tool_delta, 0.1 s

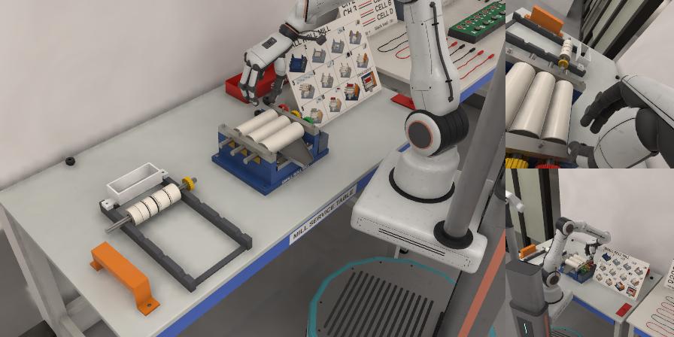R 30 812 1361, -8 99 -7, -88 -11 -46, 34, tips 36 42 175, 34 97 178, 9 97 178, -14 57 94, -31 56 84. Base. Camera 1762, 0 63 78, 100 0 0

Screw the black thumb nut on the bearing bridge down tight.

R496483501501497495522t462479500i500500500m500500500r500500499l501500500 B501499498
